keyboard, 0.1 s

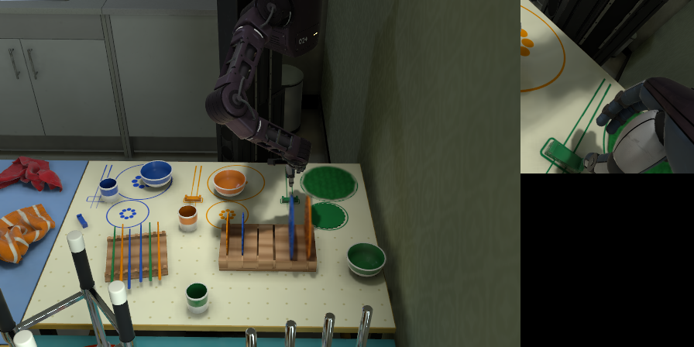R 102 1088 1392, 0 100 0, 1 0 100, 28, tips 13 19 104, 20 59 105, 5 60 106, -8 34 55, -18 32 50. Base. Camera 1177, 0 61 79, 100 -1 0

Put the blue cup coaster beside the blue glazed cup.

B 0 0 -0.1
